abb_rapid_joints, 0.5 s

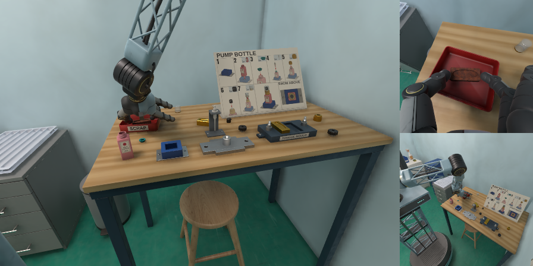R joints -60 79 34 105 5 -37 40, 20 751 42, -15 68 -72, 98 21 -1, 68, tips 0 -48 176, 30 124 158, 0 43 178, -30 122 160. Torso joints 771. Base. Camera 183 -10 338, 9 89 -45, 99 -12 -4
MoveAbsJ [-60.3,79.2,33.6,105.3,5.0,-37.3,40.1], vmax, fine, tool0;
g_MoveTo 68.0;
Set_thumb [0.0,-48.2,176.3];
Set_index [30.3,123.7,158.0];
Set_middle [0.0,43.2,178.3];
Set_ring [-30.3,121.7,159.7];
Set_torso [770.9];
Set_base [0.0,0.0,0.0];

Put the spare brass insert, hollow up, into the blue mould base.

MoveAbsJ [-61.4,75.5,34.5,107.5,17.1,-39.3,43.1], vmax, fine, tool0;
g_MoveTo 59.9;
Set_thumb [0.0,-43.7,176.3];
Set_index [30.3,124.6,157.4];
Set_middle [0.0,40.0,178.3];
Set_ring [-30.3,124.3,157.2];
Set_base [0.2,0.0,0.0];
